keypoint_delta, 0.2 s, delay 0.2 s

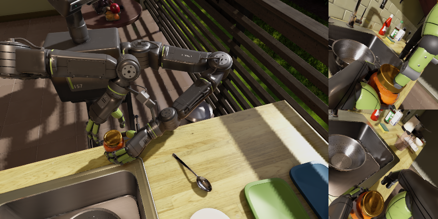R -180 558 433, -1 100 0, -79 -1 -61, 75, tips 15 2 125, 24 93 126, 6 92 125, -10 40 66, -21 39 59. L -187 639 435, -92 37 16, 17 0 99, 59, tips 15 -10 124, 20 -82 125, 3 -84 125, -13 -86 121, -28 -82 109. Camera 706, 0 73 69, 100 1 0

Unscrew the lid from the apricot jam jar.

R501531500497500498507501501t500500499i500498499m500499500r500501500l500500501 L500499500497500485503500515t502458489i500526495m501514497r500507499l501502500
